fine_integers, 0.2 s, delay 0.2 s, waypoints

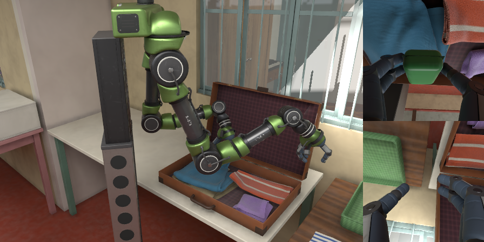R 657 -217 1072, 34 21 -92, -76 63 -14, 49, tips 0 -33 146, 12 32 146, -12 32 147. L 372 110 936, -21 -17 -96, 61 -79 0, 57, tips 0 36 145, 12 -38 146, -12 -37 146. Base. Camera -19 -1190 1699, 13 91 -39, 99 -15 -2
65727,-21686,107164,-11976,24552,576,4873,0,-3349,14565,1152,3234,14644,-1152,3235,14673,37210,11001,93568,28637,9755,-3881,5693,0,3615,14469,1152,-3844,14625,-1151,-3732,14626,0,0,0

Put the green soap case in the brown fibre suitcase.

65784,-21577,107203,-11966,24662,668,4840,0,-3312,14569,1152,3185,14646,-1151,3186,14676,37127,3930,91568,27817,9304,-4873,4295,0,2143,14178,1152,-2475,14432,-1151,-2465,14434,-20,47,5
